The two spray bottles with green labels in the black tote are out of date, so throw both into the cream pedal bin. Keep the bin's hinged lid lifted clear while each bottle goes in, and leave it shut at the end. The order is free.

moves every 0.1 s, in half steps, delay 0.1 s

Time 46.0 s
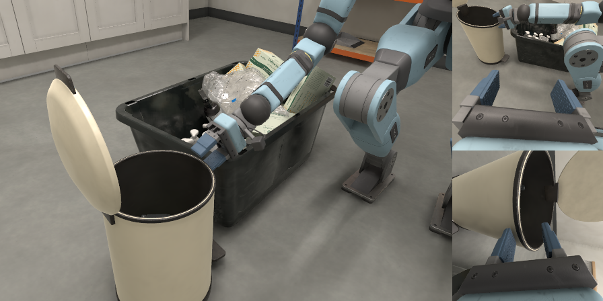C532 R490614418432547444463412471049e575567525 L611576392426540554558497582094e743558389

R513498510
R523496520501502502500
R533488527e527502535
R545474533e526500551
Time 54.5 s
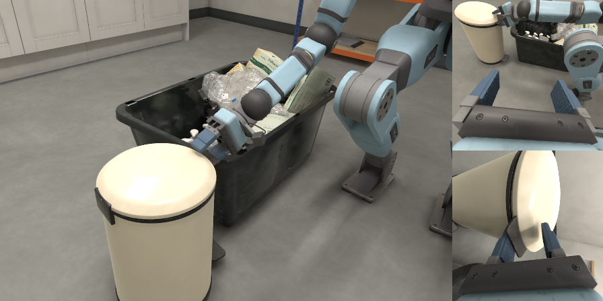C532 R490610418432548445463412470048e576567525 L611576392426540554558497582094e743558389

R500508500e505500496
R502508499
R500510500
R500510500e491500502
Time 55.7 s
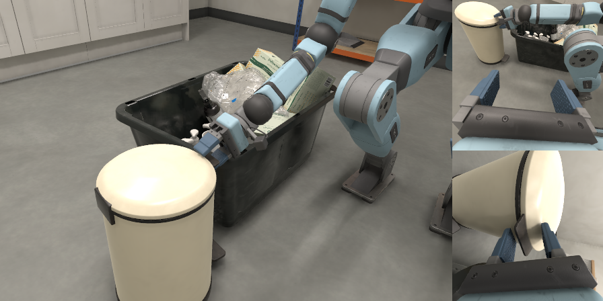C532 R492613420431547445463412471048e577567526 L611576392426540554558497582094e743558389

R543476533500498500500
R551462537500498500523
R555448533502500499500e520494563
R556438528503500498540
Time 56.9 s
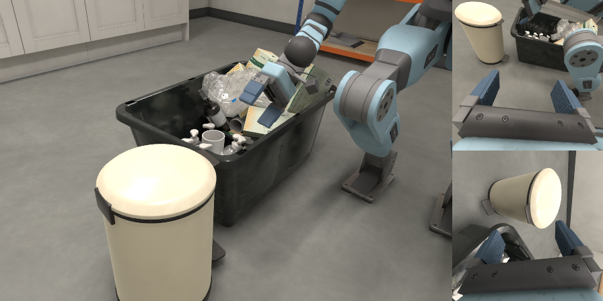C532 R520589432445566450449425457092e578563550 L611576392426540554558497582094e743558389

hold
hold
hold
hold
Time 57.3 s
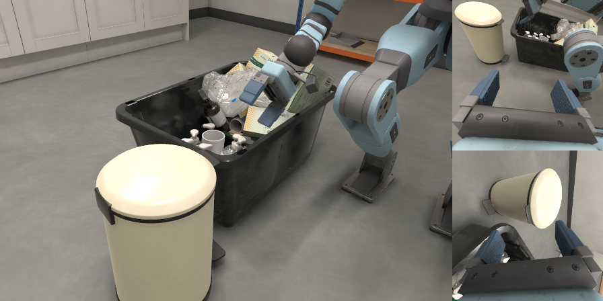C532 R520588432445567450449425457092e577563550 L611576392426540554558497582094e743558389

hold
hold
hold
hold
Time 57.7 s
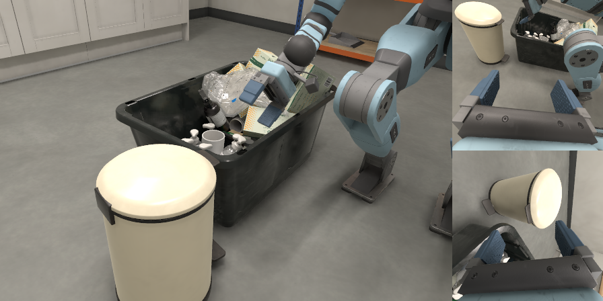C532 R520588432445567450449425457092e577563550 L611576392426540554558497582094e743558389

done
